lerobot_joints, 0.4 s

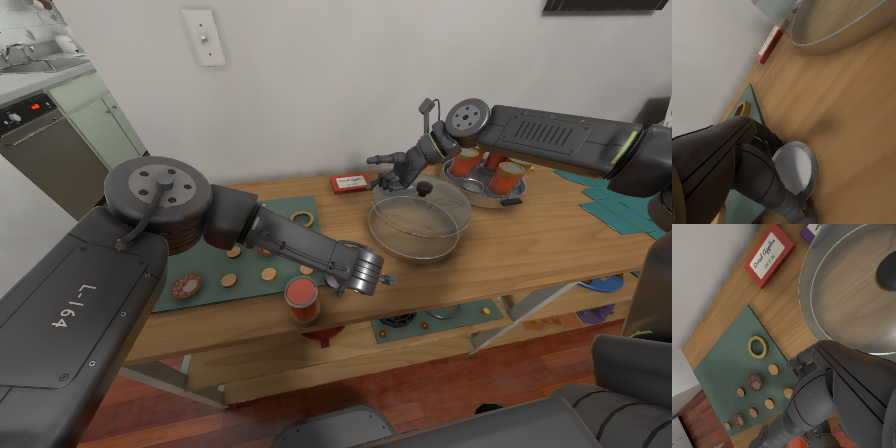R joints 118 60 -118 97 138 -52 99, 540 -174 1000, 2 99 -17, 34 -17 -93, 60, tips 13 -10 103, 13 87 104, 5 37 62, -8 34 55, -18 33 50. L joints 100 -7 -120 102 60 -81 113, 435 -77 771, 1 20 -98, -100 1 -1, 54, tips 13 7 104, 13 -84 105, 5 -36 63, -8 -33 56, -18 -33 50. Torso joints 604. Base. Head -11 45. Camera 134 -17 1277, 69 -13 -71, -19 -98 0
{"right_j1.pos": 118.5, "right_j2.pos": 60.3, "right_j3.pos": -118.1, "right_j4.pos": 97.3, "right_j5.pos": 138.3, "right_j6.pos": -52.4, "right_j7.pos": 99.1, "right_grip.pos": 74, "right_thumb_x.pos": 12.7, "right_thumb_y.pos": -10.5, "right_thumb_z.pos": 103.2, "right_index_x.pos": 12.7, "right_index_y.pos": 87.4, "right_index_z.pos": 104.4, "right_middle_x.pos": 5.2, "right_middle_y.pos": 36.6, "right_middle_z.pos": 62.2, "right_ring_x.pos": -8.1, "right_ring_y.pos": 33.6, "right_ring_z.pos": 55.5, "right_little_x.pos": -18.2, "right_little_y.pos": 32.9, "right_little_z.pos": 50.3, "left_j1.pos": 99.7, "left_j2.pos": -6.8, "left_j3.pos": -119.9, "left_j4.pos": 101.8, "left_j5.pos": 60.2, "left_j6.pos": -81.2, "left_j7.pos": 112.6, "left_grip.pos": 67, "left_thumb_x.pos": 12.7, "left_thumb_y.pos": 6.5, "left_thumb_z.pos": 104.5, "left_index_x.pos": 12.7, "left_index_y.pos": -84.4, "left_index_z.pos": 105.0, "left_middle_x.pos": 5.0, "left_middle_y.pos": -36.3, "left_middle_z.pos": 62.7, "left_ring_x.pos": -7.9, "left_ring_y.pos": -33.4, "left_ring_z.pos": 55.6, "left_little_x.pos": -17.5, "left_little_y.pos": -33.0, "left_little_z.pos": 50.0, "t1.pos": 604.0, "forward.pos": 0.0, "left.pos": 0.0, "turn_left.pos": 0.0, "pan.pos": -11.0, "tilt.pos": 44.9}

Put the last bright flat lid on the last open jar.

{"right_j1.pos": 118.4, "right_j2.pos": 60.4, "right_j3.pos": -117.9, "right_j4.pos": 97.3, "right_j5.pos": 138.2, "right_j6.pos": -52.4, "right_j7.pos": 99.2, "right_grip.pos": 74, "right_thumb_x.pos": 12.7, "right_thumb_y.pos": -10.5, "right_thumb_z.pos": 103.2, "right_index_x.pos": 12.7, "right_index_y.pos": 89.1, "right_index_z.pos": 103.7, "right_middle_x.pos": 5.1, "right_middle_y.pos": 36.6, "right_middle_z.pos": 62.2, "right_ring_x.pos": -8.2, "right_ring_y.pos": 33.6, "right_ring_z.pos": 55.0, "right_little_x.pos": -18.0, "right_little_y.pos": 32.9, "right_little_z.pos": 50.3, "left_j1.pos": 99.7, "left_j2.pos": -6.8, "left_j3.pos": -119.9, "left_j4.pos": 101.8, "left_j5.pos": 60.2, "left_j6.pos": -81.1, "left_j7.pos": 112.6, "left_grip.pos": 58, "left_thumb_x.pos": 12.7, "left_thumb_y.pos": 1.5, "left_thumb_z.pos": 104.5, "left_index_x.pos": 12.7, "left_index_y.pos": -77.2, "left_index_z.pos": 105.2, "left_middle_x.pos": 5.8, "left_middle_y.pos": -36.2, "left_middle_z.pos": 62.7, "left_ring_x.pos": -7.9, "left_ring_y.pos": -33.4, "left_ring_z.pos": 55.4, "left_little_x.pos": -17.4, "left_little_y.pos": -32.3, "left_little_z.pos": 49.4, "t1.pos": 603.9, "forward.pos": 0.0, "left.pos": 0.1, "turn_left.pos": 0.0, "pan.pos": -11.0, "tilt.pos": 44.9}
